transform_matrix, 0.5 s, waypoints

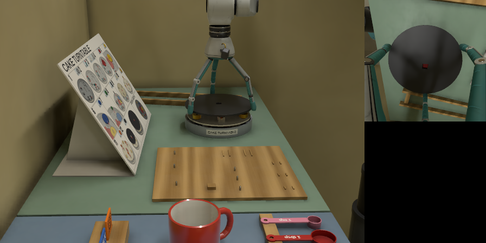R 374 -315 66, -1 -1 -100, 69 -72 0, 175, tips 0 -105 194, 91 52 194, -90 52 194. Base. Camera 928 748 459, -36 -87 -35, -92 38 -1
matrix: 0.723 0.690 -0.009 0.374 0.690 -0.723 -0.006 -0.315 -0.010 -0.002 -1.000 0.066; gripper: 0.175; thumb: 0.000 -0.105 0.194; index: 0.091 0.052 0.194; middle: -0.090 0.052 0.194
base: 0.000 0.000 0.000

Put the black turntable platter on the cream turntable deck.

matrix: 0.723 0.691 -0.007 0.374 0.691 -0.723 -0.005 -0.316 -0.008 -0.001 -1.000 0.060; thumb: 0.000 -0.103 0.195; index: 0.088 0.050 0.195; middle: -0.088 0.051 0.195
